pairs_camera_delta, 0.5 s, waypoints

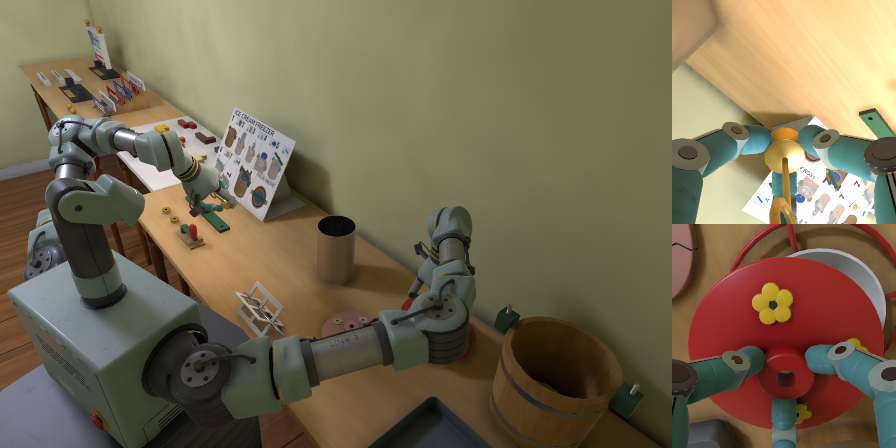R 231 201 1064, -3 83 55, 99 8 -6, 32, tips 0 -23 146, 21 12 146, -21 12 146. L -290 -56 1167, 33 43 84, -79 62 0, 23, tips 0 20 146, 16 -9 146, -17 -10 146. Base. Camera 869, 2 -83 -56

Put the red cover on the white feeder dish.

R: position x=+23 y=+26 z=+44 rotation rx=+0.3 ry=+0.0 rz=-0.6 grip=-15 thumb thumb_x=+0 thumb_y=+2 thumb_z=-1 index index_x=-3 index_y=-2 index_z=-2 middle middle_x=+3 middle_y=-1 middle_z=-1 | L: position x=+0 y=+0 z=-1 rotation rx=-0.3 ry=+0.0 rz=+0.1 grip=-15 thumb thumb_x=+0 thumb_y=-4 thumb_z=-2 index index_x=-7 index_y=+3 index_z=-3 middle middle_x=+6 middle_y=+3 middle_z=-3 | base forward=+0 left=+0 turn_left=+0.0
